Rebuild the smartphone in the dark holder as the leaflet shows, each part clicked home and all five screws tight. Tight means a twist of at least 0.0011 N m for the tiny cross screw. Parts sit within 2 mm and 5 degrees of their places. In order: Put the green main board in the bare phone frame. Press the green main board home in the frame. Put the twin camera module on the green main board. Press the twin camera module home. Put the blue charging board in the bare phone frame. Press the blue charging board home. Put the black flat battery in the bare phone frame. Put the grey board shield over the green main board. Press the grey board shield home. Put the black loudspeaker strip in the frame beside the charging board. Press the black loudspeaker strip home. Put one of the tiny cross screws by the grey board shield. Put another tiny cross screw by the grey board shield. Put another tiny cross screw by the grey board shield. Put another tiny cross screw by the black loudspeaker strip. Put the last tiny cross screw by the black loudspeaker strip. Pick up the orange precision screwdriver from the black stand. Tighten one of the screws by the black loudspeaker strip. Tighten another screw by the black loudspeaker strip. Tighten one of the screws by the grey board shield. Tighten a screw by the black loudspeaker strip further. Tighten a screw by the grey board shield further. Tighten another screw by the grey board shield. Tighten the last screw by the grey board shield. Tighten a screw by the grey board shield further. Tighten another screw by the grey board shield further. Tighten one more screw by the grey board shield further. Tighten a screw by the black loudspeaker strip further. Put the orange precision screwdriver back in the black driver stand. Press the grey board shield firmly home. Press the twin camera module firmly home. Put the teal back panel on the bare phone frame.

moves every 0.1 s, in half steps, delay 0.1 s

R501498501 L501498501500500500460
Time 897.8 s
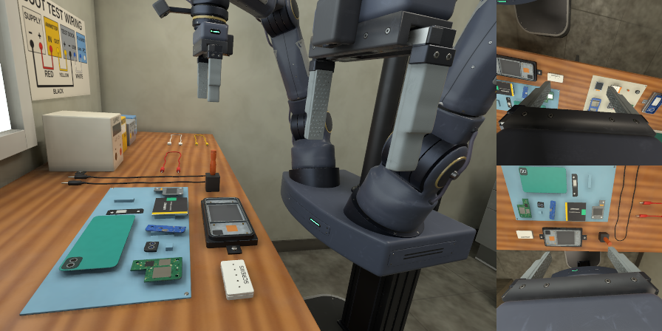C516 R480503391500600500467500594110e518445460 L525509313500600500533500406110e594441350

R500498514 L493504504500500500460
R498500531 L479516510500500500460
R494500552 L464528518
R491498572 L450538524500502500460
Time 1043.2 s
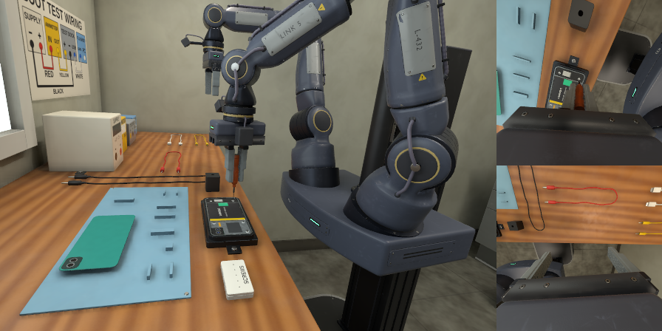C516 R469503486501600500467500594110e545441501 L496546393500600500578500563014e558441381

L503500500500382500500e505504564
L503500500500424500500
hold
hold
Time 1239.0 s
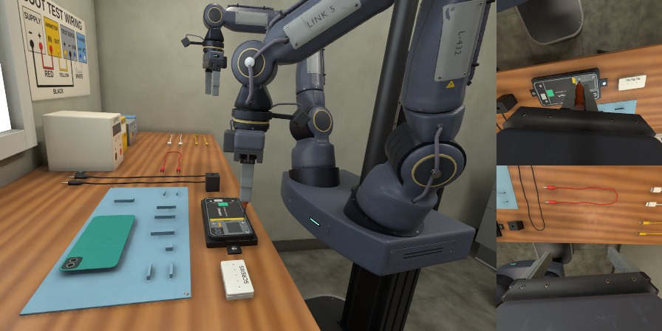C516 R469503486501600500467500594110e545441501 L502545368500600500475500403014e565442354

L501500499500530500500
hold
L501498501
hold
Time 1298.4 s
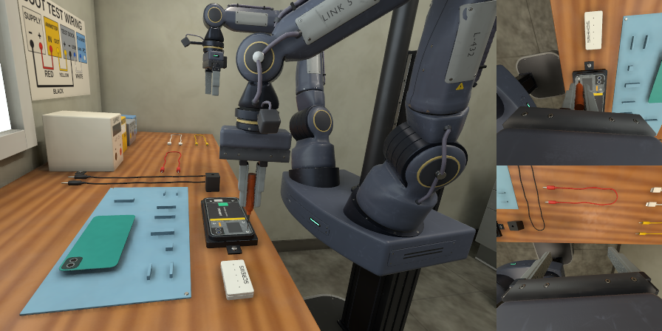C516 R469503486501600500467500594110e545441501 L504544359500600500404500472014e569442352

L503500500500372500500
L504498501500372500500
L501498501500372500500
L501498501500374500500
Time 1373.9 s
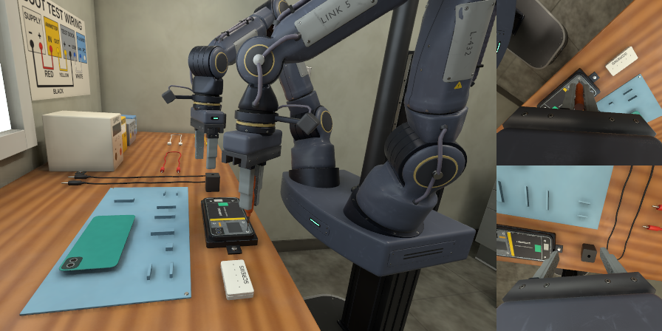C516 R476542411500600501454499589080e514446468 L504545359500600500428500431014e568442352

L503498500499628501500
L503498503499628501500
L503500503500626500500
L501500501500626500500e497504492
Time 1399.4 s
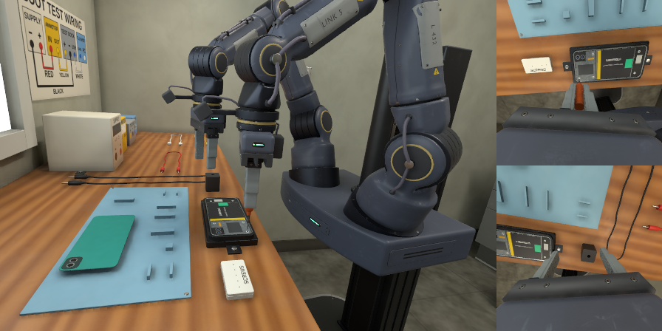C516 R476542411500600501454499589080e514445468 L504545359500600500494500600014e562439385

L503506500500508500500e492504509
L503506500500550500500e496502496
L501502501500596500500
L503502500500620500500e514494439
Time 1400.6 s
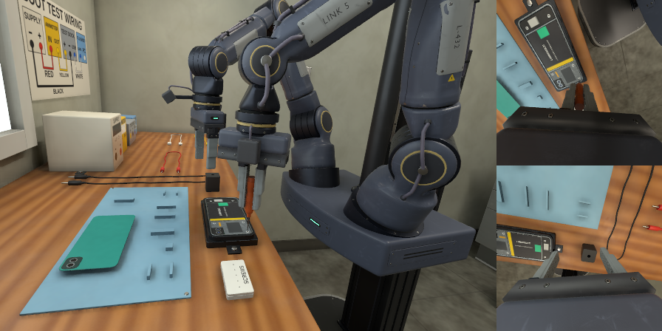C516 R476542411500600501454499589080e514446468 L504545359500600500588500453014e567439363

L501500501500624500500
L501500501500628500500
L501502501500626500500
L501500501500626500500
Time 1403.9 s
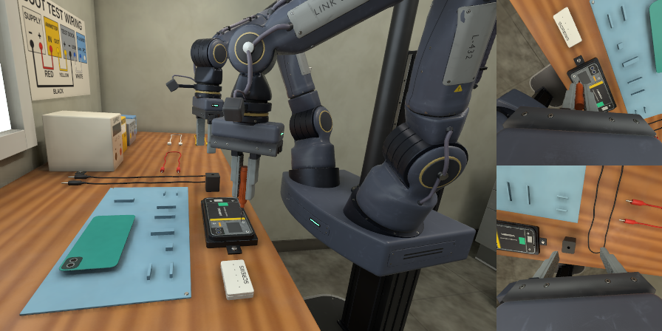C516 R474535430499600500454499589080e523442484 L501541360500600501401500515013e567443351

R488460594 L490498504499394499500
R489462592 L492498503500394500500
R490462588 L493498504500398500500
R490462588 L494498503500398500500
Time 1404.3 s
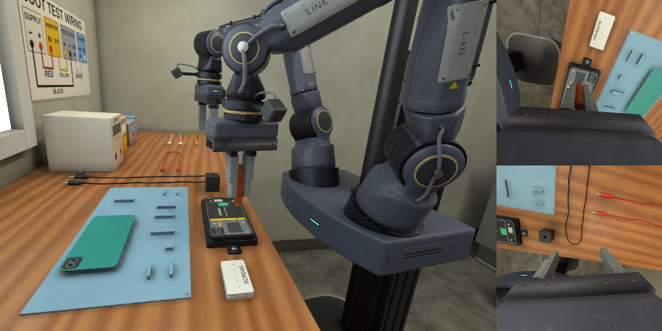C516 R471527448500600500454500589080e532441493 L499541361500600500418500443013e565442355

R489460589 L492498503500396500500
R487462591 L492500503499396501500
R489462589 L492500503500396500500
R489462589 L493500504500396500500
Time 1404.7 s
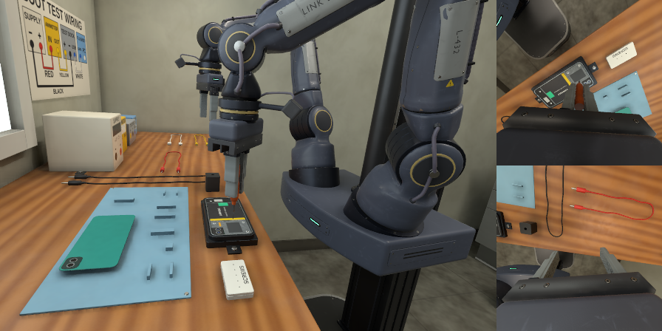C516 R469519467500600500454500589080e539441498 L497541362500600500476500403013e563441358

R492464581 L492498503500396500500
R494470567 L493498504500396500500
R495478548 L492500503500396500500
R496486533 L493502502500396500500e488498533
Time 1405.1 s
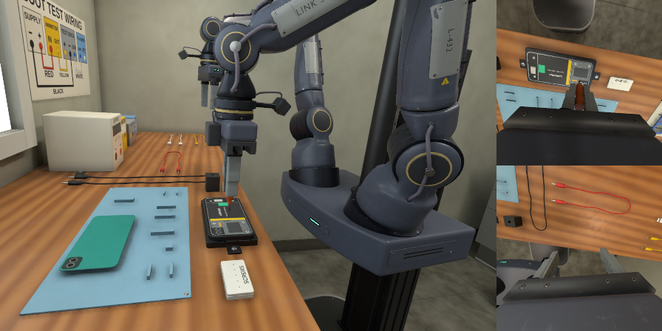C516 R467512482500600500454500589080e543441500 L495541363501600500549500413013e561441363

R500492517 L493500502499398501500
L493500504499396501500
L493500504500396500500
L493502504501396501500
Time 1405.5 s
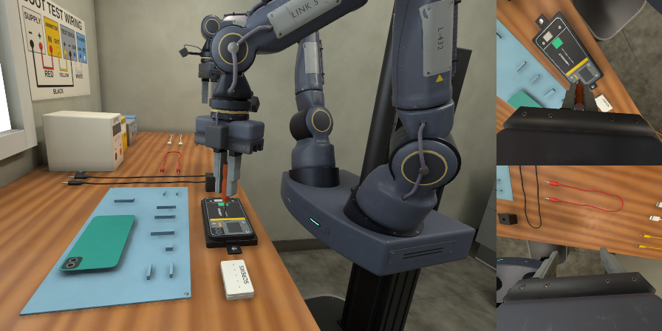C516 R467511485500600500454500589080e543441500 L493542363500600500595500467013e558441370

R501500499 L494502503500396500500
L494502503500396500500
L493502502500396500500
L493502502500396500500
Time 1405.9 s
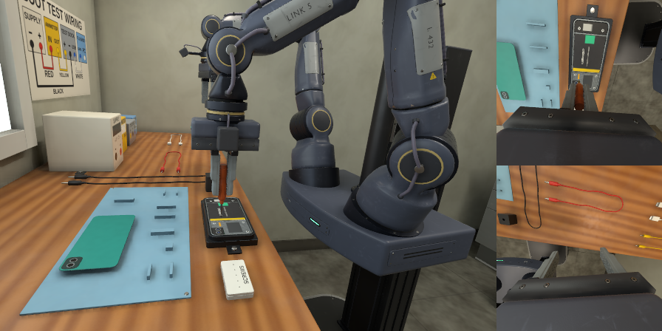C516 R467511485500600500454500589080e543441500 L491542364500600500592500540013e555442378

L494502503500398500500
L494504503499398501500
L496504501499406501500
L496504501500418500500
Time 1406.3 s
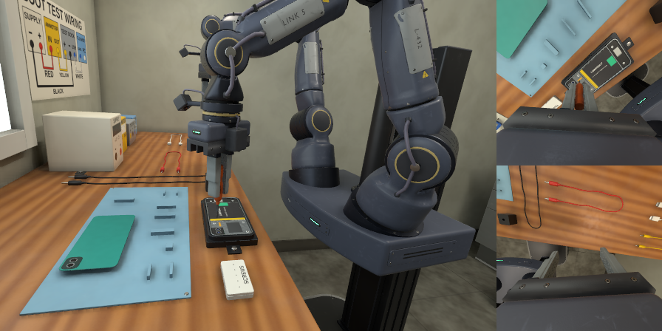C516 R467511485500600500454500589080e543441500 L489543365500600500542500591013e552443387

L497504500500440500500
L500506500500458500500
L501504499500478500500
hold
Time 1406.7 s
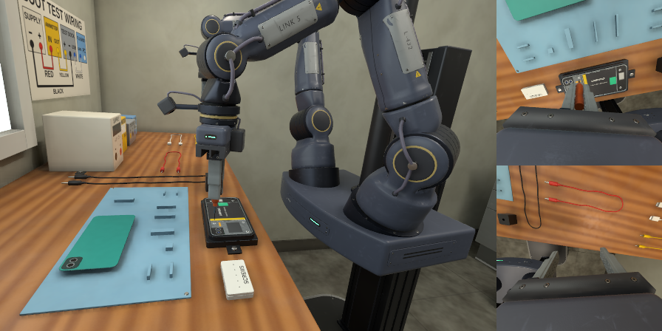C516 R467511485500600500454500589080e543441500 L489545365500600500504500600013e550445391

hold
L503498500
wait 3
R503498497
hold
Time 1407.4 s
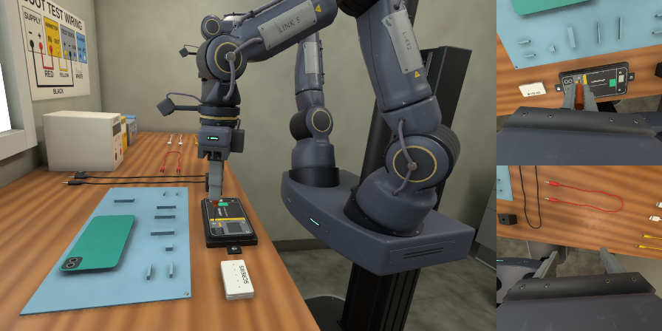C516 R467511485500600500454500589080e543441500 L489545365500600500503500600014e550445391

hold
hold
L501502499
L501504499
L503504500
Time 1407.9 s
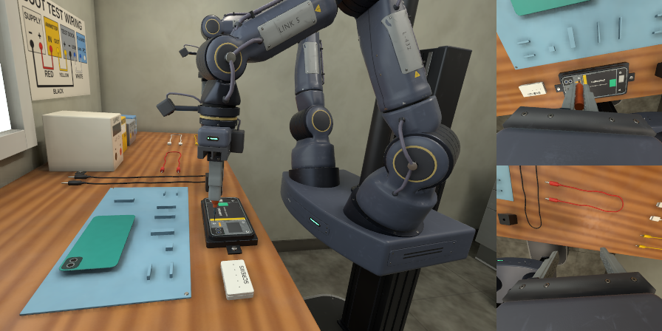C516 R467511485500600500454500589080e543441500 L489545365500600500503500600014e550445391

L503504500
hold
hold
L501500499501550501500
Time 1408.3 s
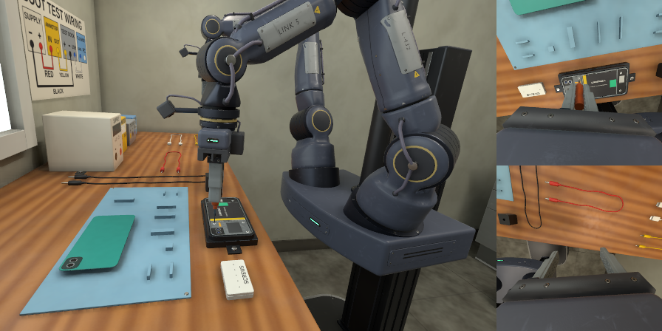C516 R467511485500600500454500589080e543441500 L489545365500600500503500600014e550445391

L501500499501600501500
L503500497500624500500
L503500497500622500500
L501500499500626500500
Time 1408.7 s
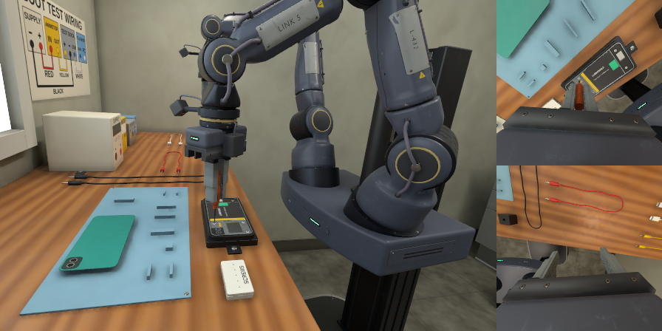C516 R467511485500600500454500589080e543441500 L489545365500600500572500570014e552443381

L501500499501626501500
L501500499501628501500
L503500500500626500500
L503500500500626500500
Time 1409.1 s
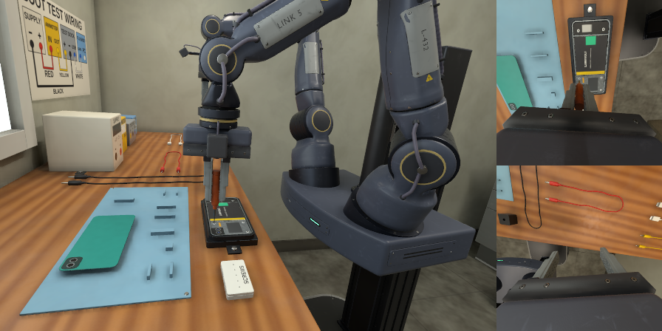C516 R467511485500600500454500589080e543441500 L489545365500600500599500487014e553443371

L501500499500626500500
L501500499500626500500
L500500500500624500500
L501500501500626500500
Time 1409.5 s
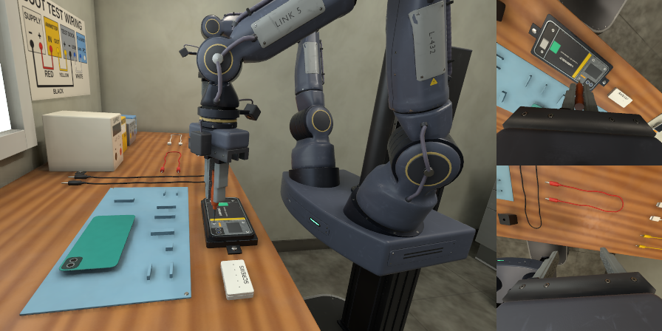C516 R467511485500600500454500589080e543441500 L488545365500600500553500415014e554444363

L503500500500628500500e500506475
L503500500500628500500
L503500500500624500500
L503500500500624500500
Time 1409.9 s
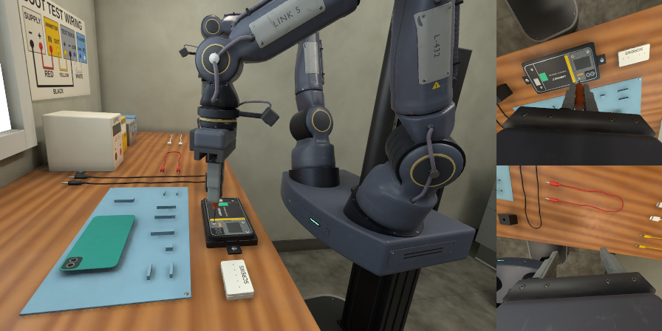C516 R467511485500600500454500589080e543441500 L488545365500600500467500406014e554445358

L503500500500628500500
L503500500500624500500
L503500500500628500500
L503500500500626500500
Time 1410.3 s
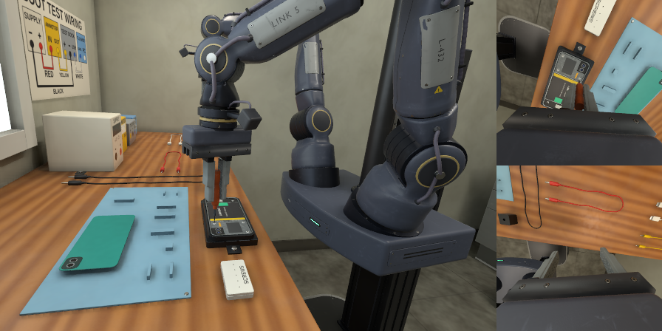C516 R467511485500600500454500589080e543441500 L489545365500600500405500468014e555446352

L503500500500626500500
L503500500500628500500
L500500500501626501500
L500500500501626501500
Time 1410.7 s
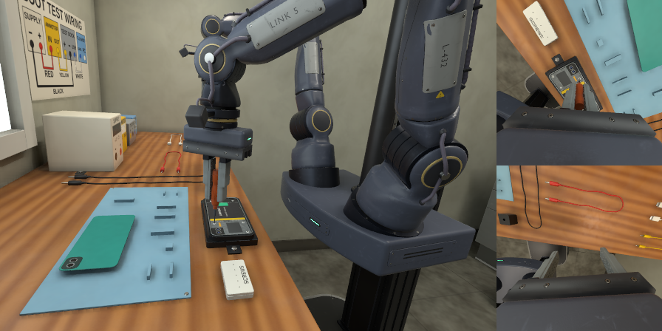C516 R467511485500600500454500589080e543441500 L489545365500600500416500554014e555449346

L501500499500624500500
L503500500500626500500
L503500500500618500500
L503500500500574500500
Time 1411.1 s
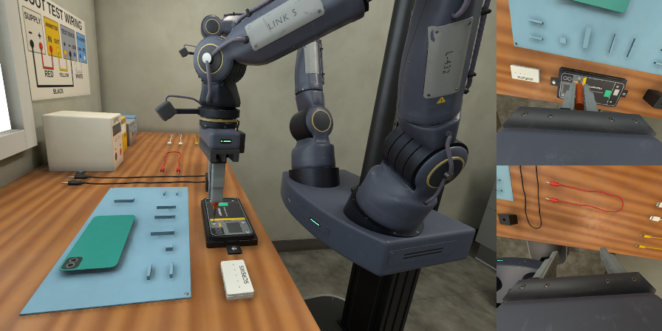C516 R467511485500600500454500589080e543441500 L489545365500600500487500599013e554451341

L503500500500530500500
hold
hold
hold
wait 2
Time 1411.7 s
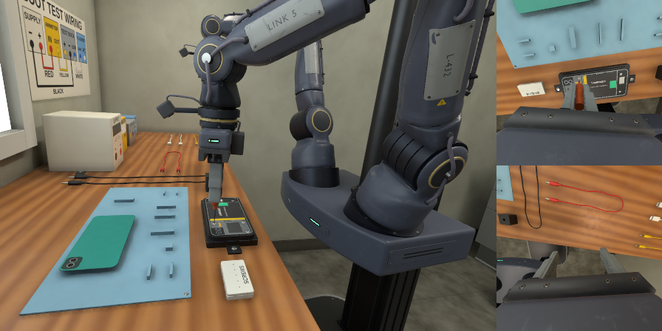C516 R467511485500600500454500589080e543441500 L489545365500600500500500600013e554452340

L503496500
L503494500500492500500
L501494499500450500500
L500496500500404500500e500486525
L500498500500380500500
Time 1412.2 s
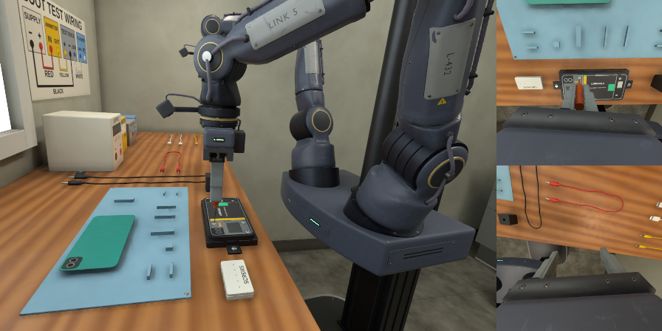C516 R467511485500600500454499589080e543441500 L489545364500600500467500594013e555450343

L501498501499376501500
L503498500499374501500
L503498500500374500500
L501498499500374500500
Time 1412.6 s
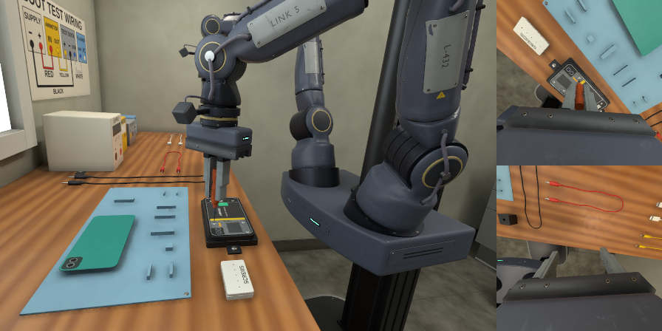C516 R467511485500600500454499589080e543441500 L489545365500600500406500535013e555448348

L500498500500374500500
L500498500500372500500
L501498499500374500500
L503500500500374500500
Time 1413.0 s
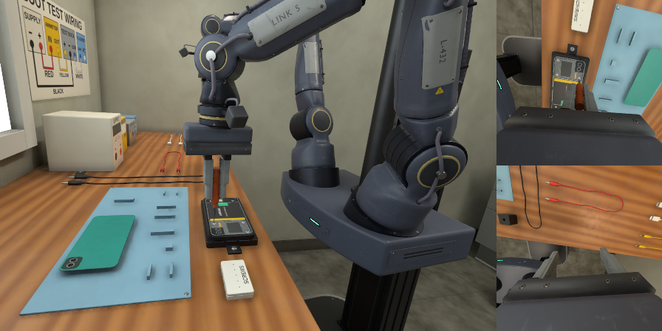C516 R467511485500600500454499589080e543441500 L488545364500600500414500449013e555446353

L503500500500374500500
L501500499500372500500
L501498499500382500500
L501498499500424500500
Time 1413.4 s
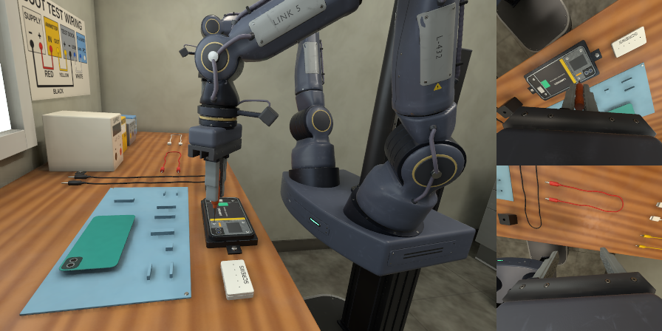C516 R467511485500600500454499589080e543441500 L488545364500600500485500401013e555444358

L501498501500470500500
hold
L503498500
hold
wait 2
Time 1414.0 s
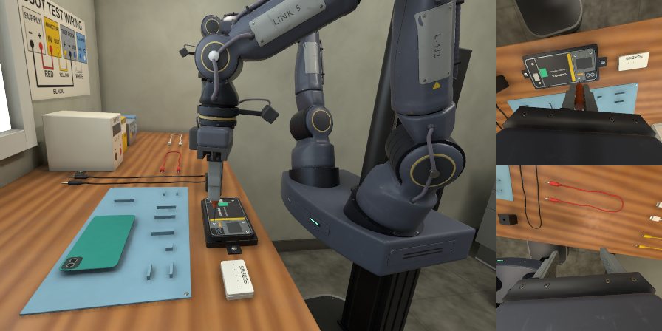C516 R467511485500600500454500589080e543441500 L488545364500600500498500400013e554444359

L503498497
hold
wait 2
L501502501
L501504504500508500500
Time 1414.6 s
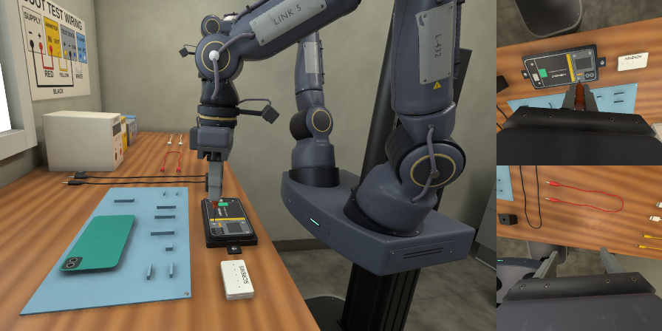C516 R467511485500600500454500589080e543441500 L488545364500600500498500400013e555444359

L501506504500548500500
L501504501501594501500
L503502500501620501500
L503502500500626500500
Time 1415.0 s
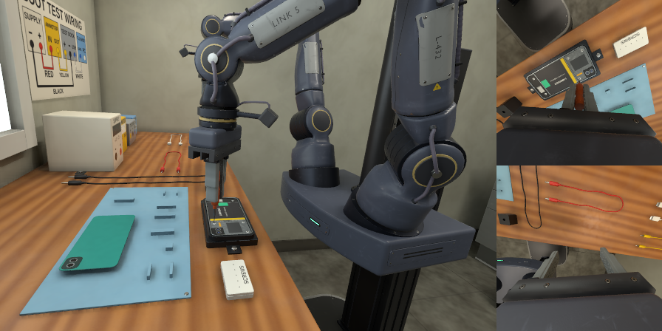C516 R467511485500600500454500589080e543441500 L488545365500600500447500415013e554445355

L503502500500628500500e500508480
L503502500500626500500
L503502500500628500500
L503502500500628500500
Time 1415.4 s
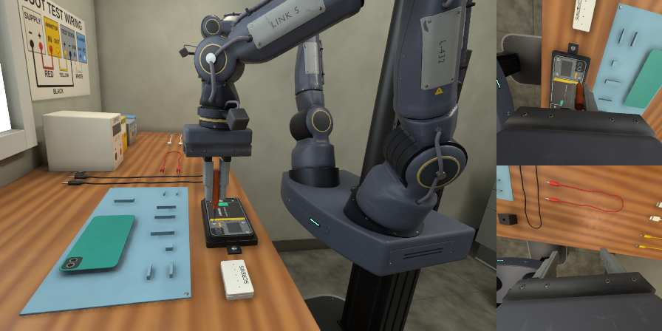C516 R467511485500600500454500589080e543441500 L488545365500600500401500489013e554447351

L503502500500628500500
L503502500500628500500
L503502500500628500500
L503502500500626500500
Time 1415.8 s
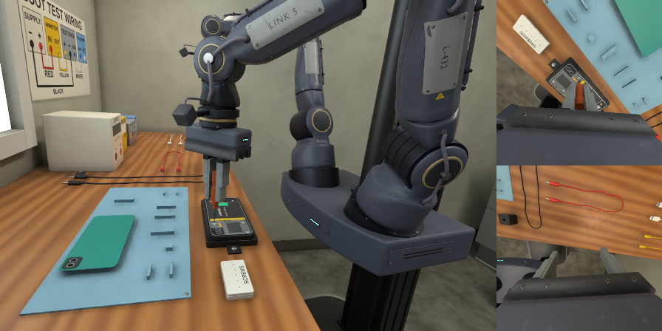C516 R467511485500600500454500589080e543441500 L489545365500600500429500570013e554449345

L503502500501628501500
L503502500501616501500
L501502499500576500500
hold
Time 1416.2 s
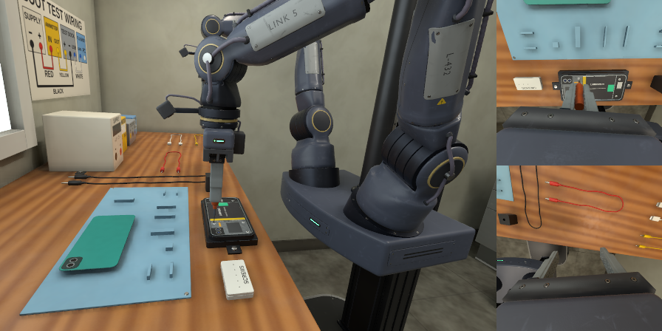C516 R467511485500600500454500589080e543441500 L489545365500600500498500600013e555452341

L503502500
hold
L503500500
L503494500
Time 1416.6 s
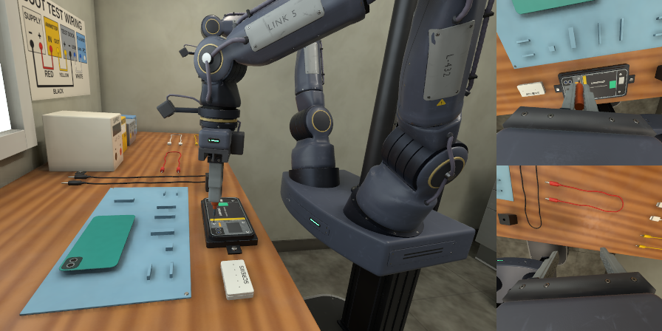C516 R467511485500600500454500589080e543441500 L488545365500600500500500600013e554452341

L503486500500496500500
L502482507500476500500
L499482513500450500500
L497488517500424500500
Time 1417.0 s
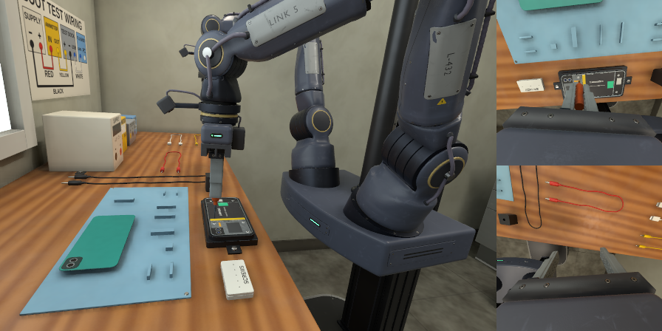C516 R467511485500600500454499589080e543441500 L488543366500600500484500599013e555450342

L499492516500408500500
L499494513500400500500
L499496513500400500500
L497496514500398500500
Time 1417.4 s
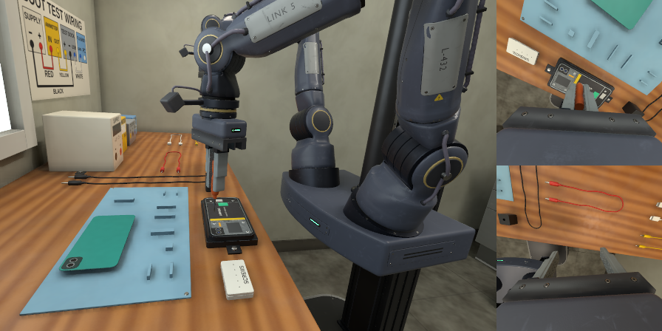C516 R467511485500600500454499589080e543441500 L488542369500600500426500567013e555449347

L499496516500398500500
L499496516500396500500
L500498514500398500500
L499498513500398500500
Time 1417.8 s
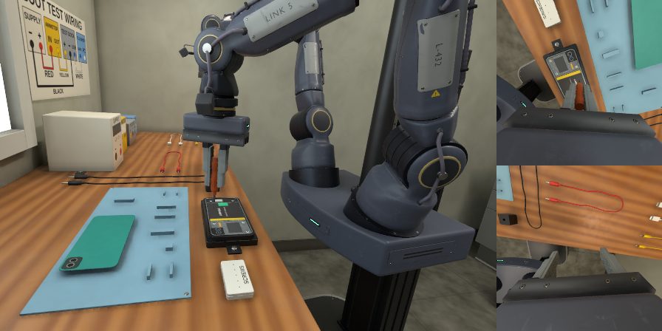C516 R467511485500600500454499589080e543441500 L487541372500600500400500500013e554447352

L499498513500400500500
L497498514500398500500e496490533
L499498516500400500500
L499498516500398500500
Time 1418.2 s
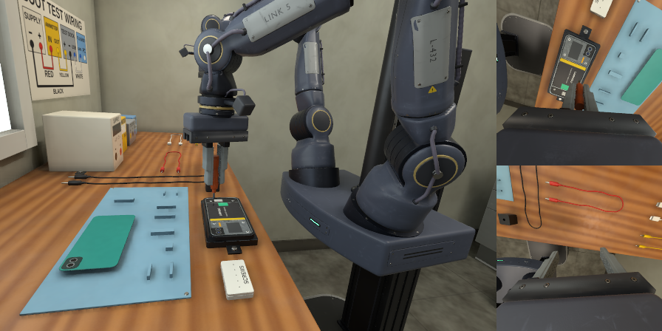C516 R467511485500600500454499589080e543441500 L486541375500600500424500435013e553445358

L500500514500398500500
L499500513500398500500
L499498513500400500500
L499498513500400500500
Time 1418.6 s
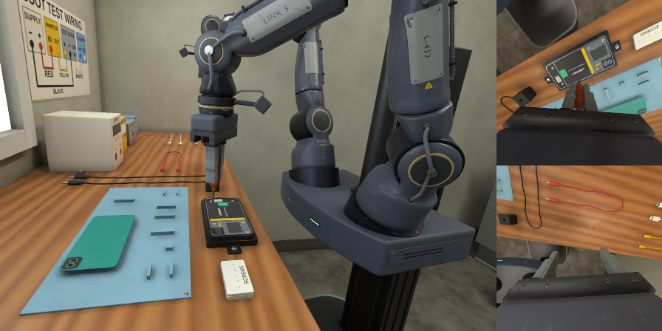C516 R467511485500600500454500589080e543441500 L486541378500600500486500401013e553444363

L500500514500398500500
L499500516500396500500
L499500516500398500500
L499500513500398500500
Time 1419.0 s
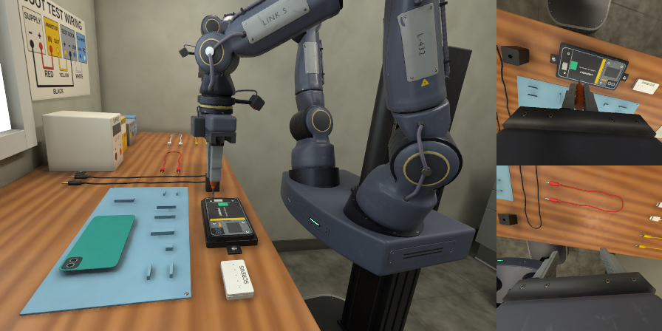C516 R467511485500600500454500589080e543441500 L485541381500600500555500417013e552443370

L499500513500398500500
L499500513500396500500
L500500514500398500500
L499500513499400501500
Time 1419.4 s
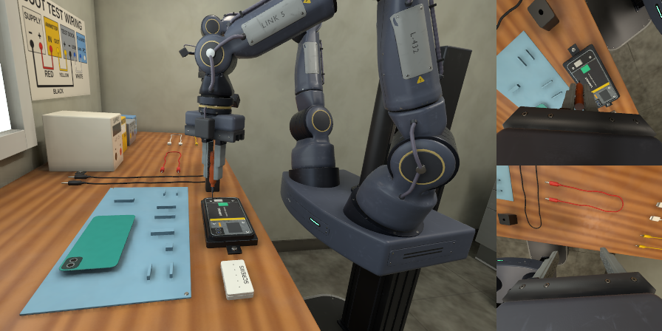C516 R467511485500600500454500589080e543441500 L485542384500600500597500474013e552443377

L499502513499398501500e498502551
L497502514500398500500
L500502514500400500500
L499502513500398500500
